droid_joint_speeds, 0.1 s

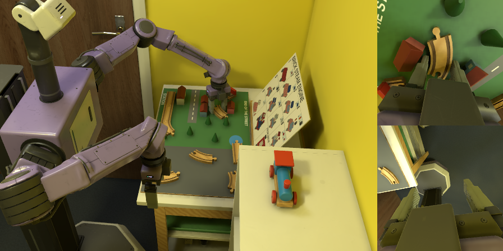R joints 152 48 46 126 -27 -92 85, 383 -182 992, 0 0 -100, 0 -100 0, 94. L joints 110 60 39 74 -49 -73 -40, 530 496 761, 0 0 -100, -90 -44 0, 47. Torso joints 669. Base. Camera 562 -923 1882, -9 75 -65, 99 11 -1

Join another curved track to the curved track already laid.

[0.00, 0.00, 0.00, 0.00, 0.00, 0.00, 0.00, 0.00, -0.02, -0.02, 0.01, -0.03, 0.02, -0.01, -0.01, 0.70, 0.000, 0.000, 0.000, 0.00]
